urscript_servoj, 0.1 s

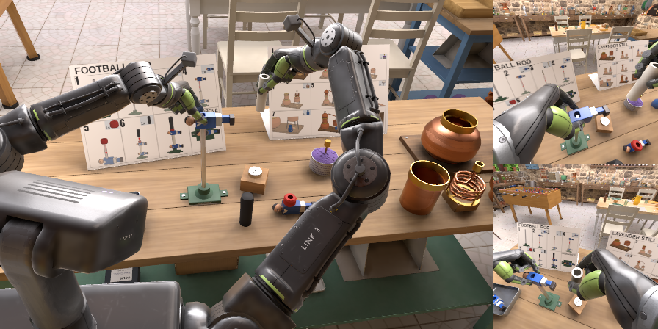R joints -45 134 62 51 140 -74 11, 579 -322 1125, -4 57 -82, 100 7 1, 3, tips 16 37 124, 16 65 124, 7 45 63, -10 43 56, -22 42 51. L joints 114 -1 -87 63 83 -62 88, 572 -182 1050, 3 -59 -81, -100 -8 2, 9, tips 15 -30 124, 15 -63 125, 7 -45 62, -11 -43 56, -22 -41 51. Torso joints 244. Base. Camera -266 -178 1609, 76 -11 -65, -9 -99 6
servoj([-0.7934, 2.3391, 1.0736, 0.8842, 2.4450, -1.2858, 0.1838]) # right
rq_move(247) # right
set_thumb([0.016, 0.037, 0.124]) # right
set_index([0.016, 0.065, 0.124]) # right
set_middle([0.007, 0.045, 0.063]) # right
set_ring([-0.010, 0.043, 0.056]) # right
set_little([-0.022, 0.042, 0.051]) # right
servoj([1.9863, -0.0190, -1.5184, 1.0964, 1.4411, -1.0737, 1.5420]) # left
rq_move(232) # left
set_thumb([0.015, -0.030, 0.124]) # left
set_index([0.015, -0.063, 0.125]) # left
set_middle([0.007, -0.045, 0.062]) # left
set_ring([-0.011, -0.043, 0.056]) # left
set_little([-0.022, -0.041, 0.051]) # left
set_torso([0.244])
set_base([0.000, 0.000, 0.0000])

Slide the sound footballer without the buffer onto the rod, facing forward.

servoj([-0.7923, 2.3406, 1.0739, 0.8815, 2.4452, -1.2881, 0.1840]) # right
rq_move(255) # right
set_thumb([0.018, 0.048, 0.120]) # right
set_index([0.017, 0.055, 0.121]) # right
set_middle([0.007, 0.045, 0.064]) # right
set_ring([-0.010, 0.044, 0.055]) # right
servoj([1.9484, 0.0110, -1.5727, 1.1846, 1.3949, -1.0179, 1.6189]) # left
rq_move(255) # left
set_thumb([0.018, -0.052, 0.117]) # left
set_index([0.019, -0.041, 0.117]) # left
set_ring([-0.010, -0.042, 0.056]) # left
set_torso([0.243])
set_base([0.000, 0.000, -0.0003])
